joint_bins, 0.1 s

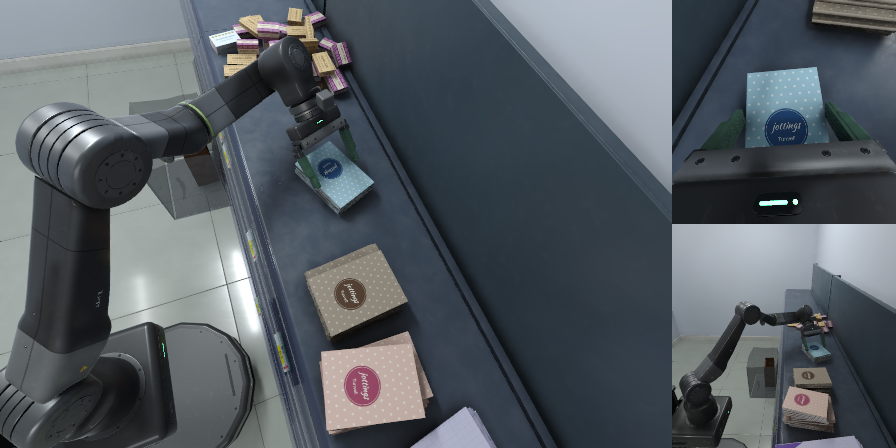R joints -40 52 47 -43 96 109, 659 246 50, 27 -66 -70, -92 -38 1, 104. Torso joints 485. Camera 461 -122 603, 25 39 -89, 93 -35 11

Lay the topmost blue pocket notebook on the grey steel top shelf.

127 125 130 127 126 124 233 128
